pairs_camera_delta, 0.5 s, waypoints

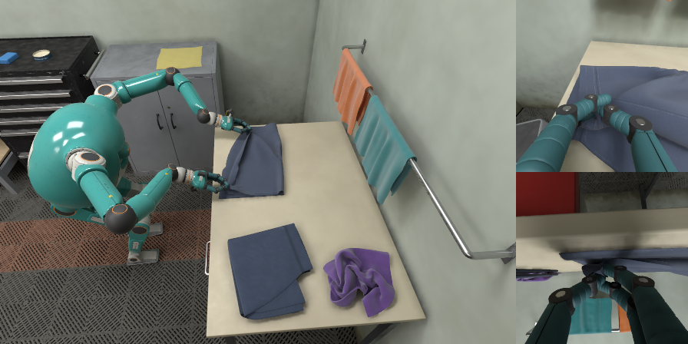R -142 60 1254, 89 24 38, -8 -74 67, 0, tips 0 -3 145, 12 7 148, -12 -1 146. L -51 -221 1503, 91 22 34, 8 73 -68, 0, tips 0 -2 143, 12 4 144, -12 -16 144. Base. Camera 1802, 0 -67 -74

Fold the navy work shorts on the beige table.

R: position x=-1 y=+5 z=-5 rotation rx=-0.1 ry=-0.1 rz=+0.1 grip=+63 thumb thumb_x=+0 thumb_y=-37 thumb_z=+0 index index_x=+0 index_y=+33 index_z=-2 middle middle_x=+0 middle_y=+37 middle_z=+1 | L: position x=-2 y=-6 z=+4 rotation rx=+0.0 ry=-0.1 rz=+0.0 grip=+61 thumb thumb_x=+0 thumb_y=+43 thumb_z=+3 index index_x=+0 index_y=-42 index_z=+3 middle middle_x=+0 middle_y=-24 middle_z=+3 | base forward=+0 left=+0 turn_left=+0.0
